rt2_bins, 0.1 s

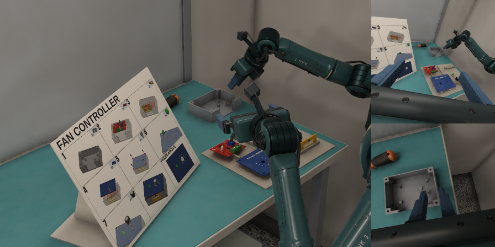R 629 -360 932, 54 -16 -83, -30 -95 0, 24. L 400 154 1130, 59 -76 -26, -77 -63 7, 110. Base. Camera -11 1272 1783, 39 -78 -49, -90 -44 -2

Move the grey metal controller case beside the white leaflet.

0 128 128 128 128 128 128 200 128 128 128 128 128 128 0 128 128 128
